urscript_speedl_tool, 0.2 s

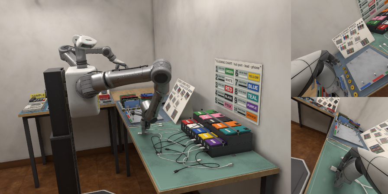R -48 622 1511, -14 99 -3, 9 4 100, 3, tips 17 36 122, 19 65 124, 7 47 80, -11 43 71. L -211 301 1992, 0 100 0, -97 0 -24, 104, tips 9 10 133, 25 -112 135, 6 -113 135, -11 -113 131. Base. Camera 633, -1 24 97, 100 5 0

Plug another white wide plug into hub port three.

speedl(in_tool([0.051, 0.009, 0.030, 0.02, 0.00, -0.06]), a=5) # right
rq_move(233) # right
set_thumb([-0.005, -0.015, 0.000]) # right
set_index([-0.003, 0.022, -0.002]) # right
set_middle([0.000, 0.000, 0.000]) # right
set_ring([0.000, 0.000, 0.000]) # right
speedl(in_tool([0.000, 0.000, 0.000, 0.00, 0.00, 0.00]), a=5) # left
rq_move(0) # left
set_thumb([0.000, 0.000, 0.000]) # left
set_index([0.000, 0.000, 0.000]) # left
set_middle([0.000, 0.000, 0.000]) # left
set_ring([0.000, 0.000, 0.000]) # left
set_base([0.000, 0.000, 0.00])
